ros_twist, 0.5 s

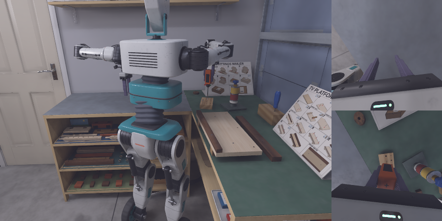R 601 -121 187, -2 0 -100, -2 -100 0, 42. L 297 420 97, 0 0 -100, 96 27 0, 60. Base. Camera -895 -595 542, 81 46 -36, 49 -87 -2

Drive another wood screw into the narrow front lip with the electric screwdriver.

right_twist: {linear: {x: -0.006, y: 0.009, z: 0.090}, angular: {x: 0.00, y: 0.00, z: 0.00}}
right_gripper: {position: 0.032}
left_twist: {linear: {x: 0.000, y: 0.000, z: 0.000}, angular: {x: 0.00, y: 0.00, z: 0.00}}
left_gripper: {position: 0.060}
cmd_vel: {linear: {x: 0.000, y: 0.000}, angular: {z: 0.000}}
